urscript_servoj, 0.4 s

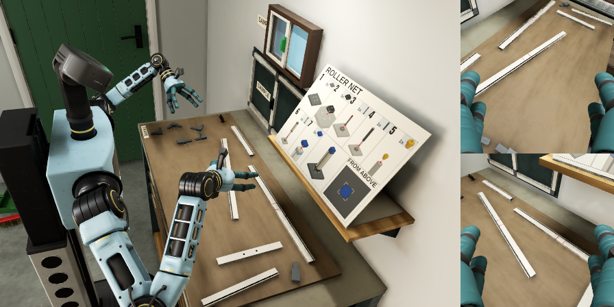R joints 23 60 -5 142 -109 63 -77, 455 -141 273, 67 59 -45, 68 -73 4, 112, tips 19 -66 131, 19 66 131, -19 66 131, -19 -66 131. L joints -3 63 35 103 -62 93 -132, 424 362 244, 34 -77 -55, -86 -49 16, 112, tips 19 66 131, 19 -66 131, -19 -66 131, -19 66 131. Torso joints 657. Base. Camera 156 -877 937, 29 75 -60, 95 -32 6
servoj([0.3990, 1.0538, -0.0793, 2.4863, -1.9079, 1.0959, -1.3353]) # right
rq_move(0) # right
set_thumb([0.019, -0.066, 0.131]) # right
set_index([0.019, 0.066, 0.131]) # right
set_middle([-0.019, 0.066, 0.131]) # right
set_ring([-0.019, -0.066, 0.131]) # right
servoj([-0.0601, 1.0977, 0.6080, 1.7891, -1.0822, 1.6300, -2.2962]) # left
rq_move(0) # left
set_thumb([0.019, 0.066, 0.131]) # left
set_index([0.019, -0.066, 0.131]) # left
set_middle([-0.019, -0.066, 0.131]) # left
set_ring([-0.019, 0.066, 0.131]) # left
set_torso([0.657])
set_base([0.000, 0.000, 0.0000])

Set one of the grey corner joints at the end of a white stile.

servoj([0.3984, 1.0548, -0.0774, 2.4911, -1.9095, 1.0970, -1.3311]) # right
servoj([-0.0624, 1.0952, 0.6149, 1.7914, -1.0819, 1.6341, -2.2948]) # left
set_base([0.016, -0.011, 0.0282])
